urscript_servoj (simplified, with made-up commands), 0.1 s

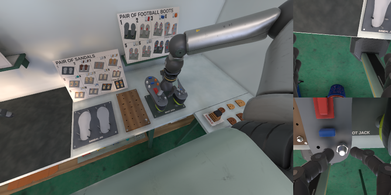R joints 121 51 -129 123 -68 8 -115, 442 -269 154, 0 1 -100, 4 -100 -1, 24, tips 0 -22 145, 23 103 129, 0 20 147, -23 103 129. L joints -15 133 16 109 -71 37 -142, 453 425 333, 0 0 -100, 0 -100 0, 126, tips 0 76 145, 23 -74 147, 0 -74 147, -23 -74 147. Torso joints 760. Base. Head -21 53. Camera 123 -26 660, 56 -22 -80, -36 -93 0
right: servoj([2.1124, 0.8890, -2.2445, 2.1528, -1.1855, 0.1471, -2.0028])
right: rq_move(207)
right: set_thumb([0.000, -0.022, 0.145])
right: set_index([0.023, 0.103, 0.129])
right: set_middle([0.000, 0.020, 0.147])
right: set_ring([-0.023, 0.103, 0.129])
left: servoj([-0.2599, 2.3209, 0.2807, 1.9036, -1.2318, 0.6509, -2.4845])
left: rq_move(0)
left: set_thumb([0.000, 0.076, 0.145])
left: set_index([0.023, -0.074, 0.147])
left: set_middle([0.000, -0.074, 0.147])
left: set_ring([-0.023, -0.074, 0.147])
set_torso([0.760])
set_base([0.000, 0.000, 0.0000])
set_head([-0.3672, 0.9258])

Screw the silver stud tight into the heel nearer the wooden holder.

right: servoj([2.1279, 0.8791, -2.2684, 2.1571, -1.1668, 0.1447, -2.4560])
right: rq_move(205)
right: set_index([0.023, 0.104, 0.129])
right: set_middle([0.000, 0.020, 0.146])
left: servoj([-0.2597, 2.3187, 0.2797, 1.9055, -1.2310, 0.6485, -2.4837])
set_torso([0.761])
set_base([0.000, 0.000, 0.0001])
